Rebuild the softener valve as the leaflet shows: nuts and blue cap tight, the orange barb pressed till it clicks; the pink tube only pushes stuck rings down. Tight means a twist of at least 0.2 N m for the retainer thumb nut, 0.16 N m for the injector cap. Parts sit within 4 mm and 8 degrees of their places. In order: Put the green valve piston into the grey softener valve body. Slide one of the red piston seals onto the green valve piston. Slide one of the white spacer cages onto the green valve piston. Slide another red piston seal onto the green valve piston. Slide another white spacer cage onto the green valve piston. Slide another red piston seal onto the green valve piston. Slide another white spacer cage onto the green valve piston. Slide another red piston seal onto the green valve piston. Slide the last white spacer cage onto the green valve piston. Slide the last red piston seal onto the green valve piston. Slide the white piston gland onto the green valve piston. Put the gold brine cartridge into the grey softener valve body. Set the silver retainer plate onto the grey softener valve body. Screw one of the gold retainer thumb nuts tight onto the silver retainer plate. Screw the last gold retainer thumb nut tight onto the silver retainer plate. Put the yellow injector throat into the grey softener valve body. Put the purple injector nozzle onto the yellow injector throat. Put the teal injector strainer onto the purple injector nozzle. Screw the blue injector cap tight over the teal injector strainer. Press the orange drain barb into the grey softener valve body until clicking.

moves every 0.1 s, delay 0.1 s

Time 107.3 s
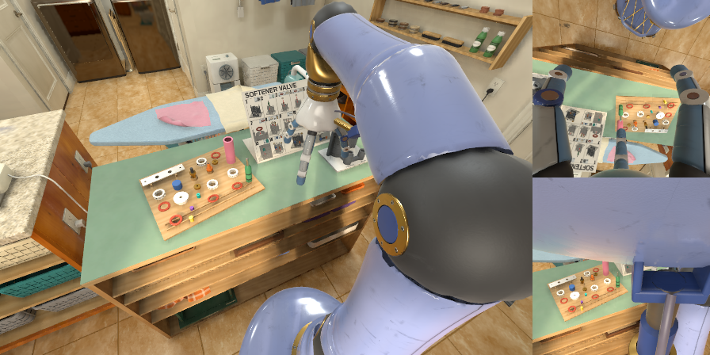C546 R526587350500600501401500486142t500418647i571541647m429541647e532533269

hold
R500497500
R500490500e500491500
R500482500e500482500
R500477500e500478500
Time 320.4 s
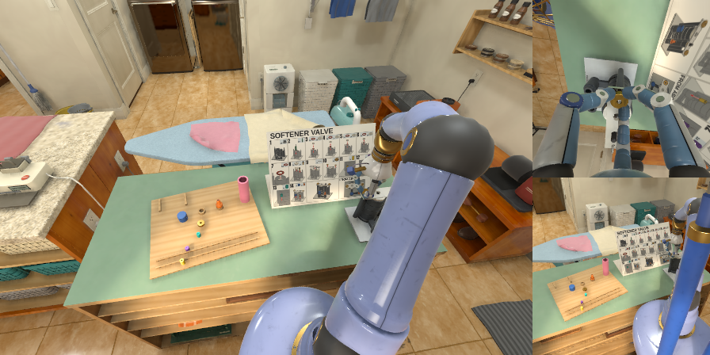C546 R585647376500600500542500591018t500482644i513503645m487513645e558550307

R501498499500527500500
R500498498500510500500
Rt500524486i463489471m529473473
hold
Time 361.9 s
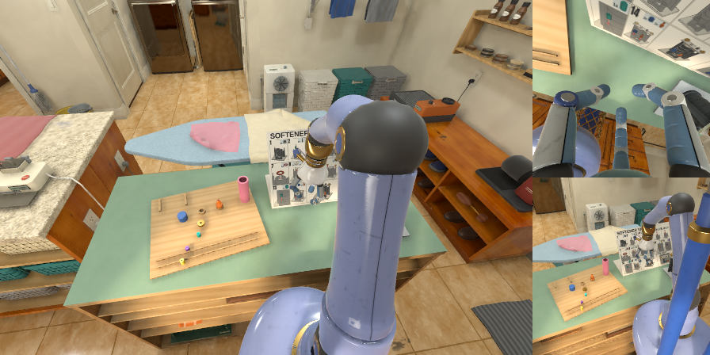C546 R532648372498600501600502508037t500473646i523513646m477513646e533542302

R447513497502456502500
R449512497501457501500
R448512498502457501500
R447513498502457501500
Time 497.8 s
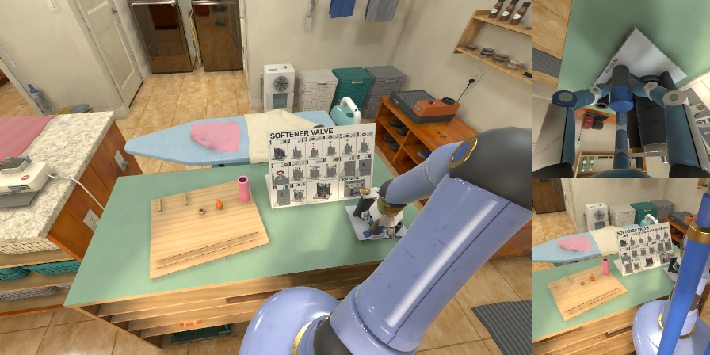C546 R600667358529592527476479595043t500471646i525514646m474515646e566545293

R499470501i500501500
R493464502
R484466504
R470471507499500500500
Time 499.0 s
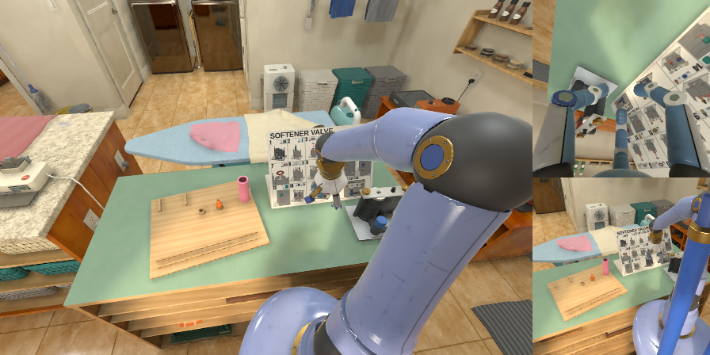C546 R546644369521596519478486597042t500471646i525515646m474515646e550539292

R436500515495499506500
R436500514495500506500
R436499514495500506500e492517533
R436499514496499506500e490520534
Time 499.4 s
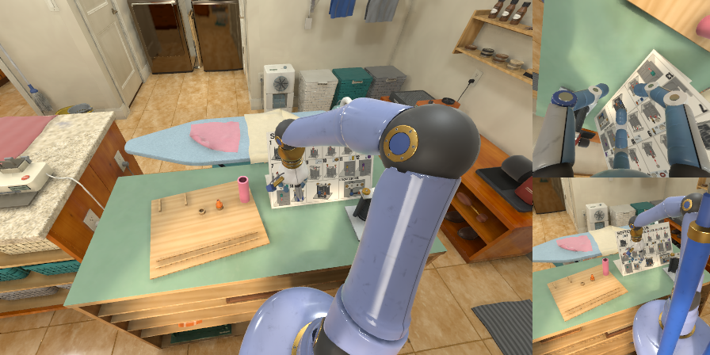C546 R518644375513599511479492597042t500471646i525515646m474515646e547545306

R436500514496499506500
R436501514496500505500
R435503514496500505500
R435506514497500505500
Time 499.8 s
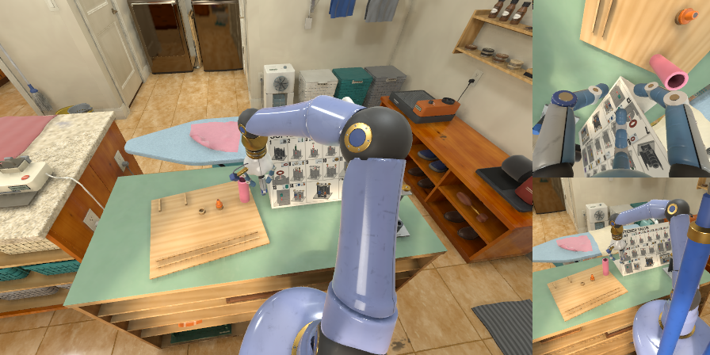C546 R493644380507600505479497598042t500471646i525515646m474515646e540553317

R438509513498500504500e468530528
R443514512499499504500
R449519511499499503500
R459524509500500502500
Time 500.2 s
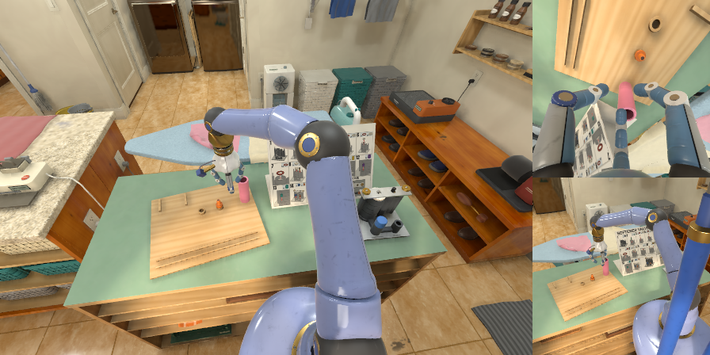C546 R464650385501600500478501598042t500471646i525515646m474515646e522570331

R468528507
R480531505501500501500
R491530503
R497519502
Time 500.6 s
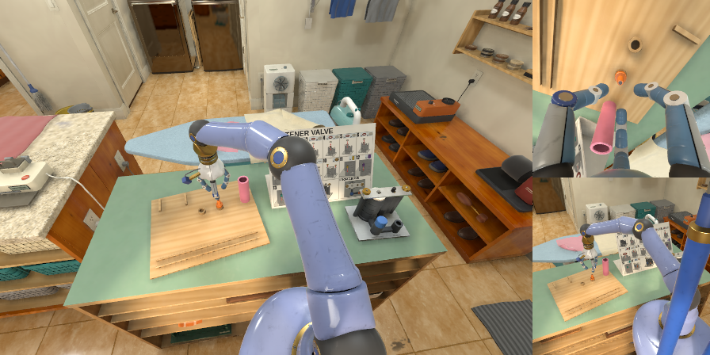C546 R454663387501600499479501598042t500471646i525515646m474515646e513580335

hold
R501500500
hold
R501501500t500502500i499499500m502499500
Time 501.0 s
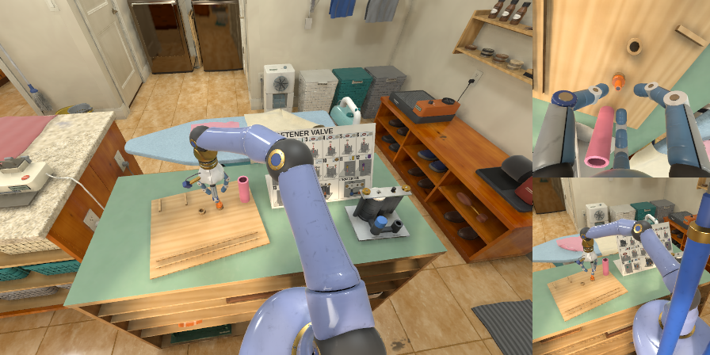C546 R454665387500600500478500598042t500471646i525515646m474515646e513580336

R503509498500500501500t500504500i497498500m504498500
R504517497t500504500
R503519497t500504500i497498500m504497500
R501518498500499500500t500504500i497498500m504497500e502509505
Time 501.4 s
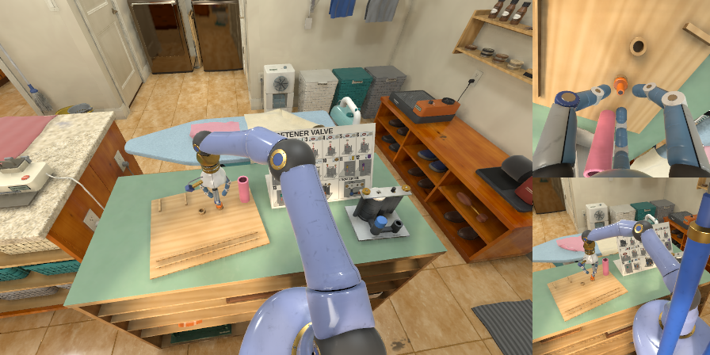C546 R455671387500600500479500598035t500475646i522513646m478513646e514581336

R500514499t500504500i497498500m504498500
R500509500i497498500
R500505500t500503499i496498499m504498498
Rt500510496i488493495m513492494
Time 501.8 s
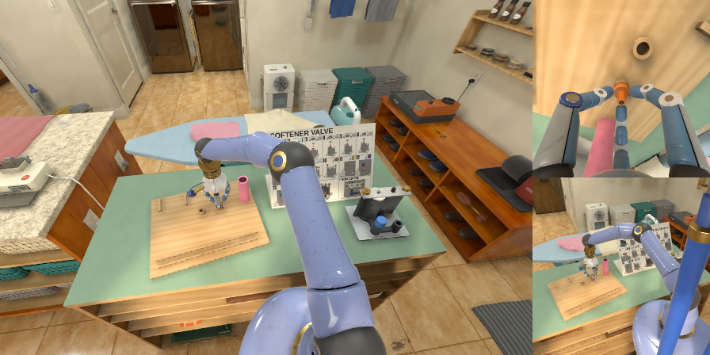C546 R455675386500600500478500597027t500479646i519511646m482511646e514584338

Rt500501500i499499500m502499500
Rt500505498i493496497m507496497
Rt500497502i503502503m496502503
Rt500501502i500500502m500500502
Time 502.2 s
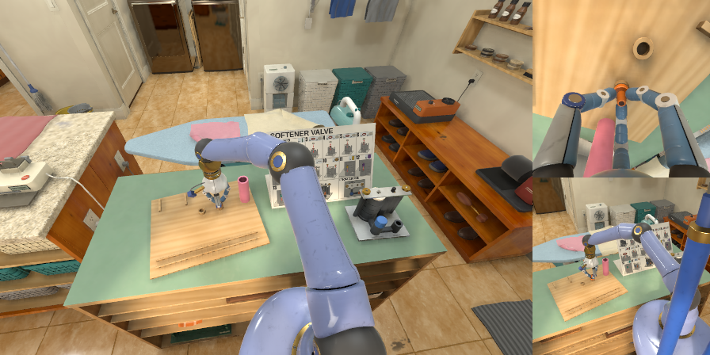C546 R455675386500600500478500597013t500484644i513507644m489507644e514584338

Ri501501503
Rt500503501i498499501m502499501
Rt500505500i496498500m503498500
Rt500505500i496498500m504498500
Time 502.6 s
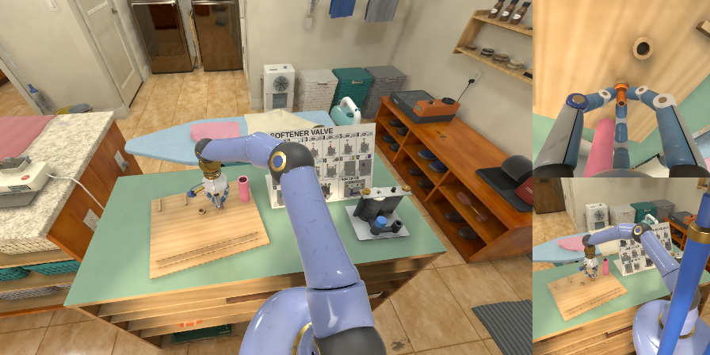C546 R455675386500600500478500597014t500485647i514508647m488507646e514584338

Rt500505500i496498500m504498500
Rt500500499i500499500m504498500
Rt500503498i497498498m502498498
Rt500506497i492495496m506496496
